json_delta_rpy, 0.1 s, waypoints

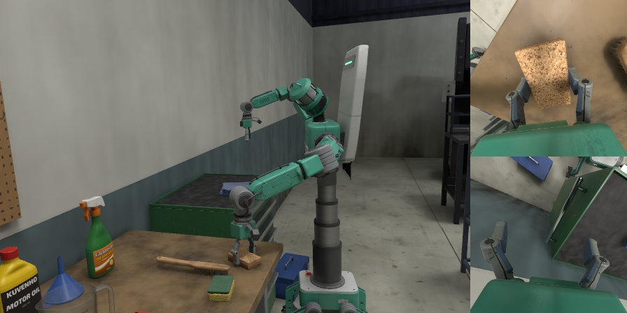R 468 -398 272, 0 0 -100, 0 100 0, 116. L 369 815 18, 0 1 -100, 67 74 1, 60. Base. Camera 213 2010 594, 14 -97 -17, -99 -13 -5

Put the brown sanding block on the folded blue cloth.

{"right": {"position": {"x": -0.2, "y": 0.4, "z": 0.2}, "rotation": {"roll": -0.2, "pitch": -0.2, "yaw": 0.8}}, "left": {"position": {"x": 0.3, "y": -2.0, "z": 2.0}, "rotation": {"roll": -0.1, "pitch": -0.1, "yaw": 0.2}, "grip": 0.40}, "base": {"forward": 0.0, "left": -0.1, "turn_left": 0.0}}
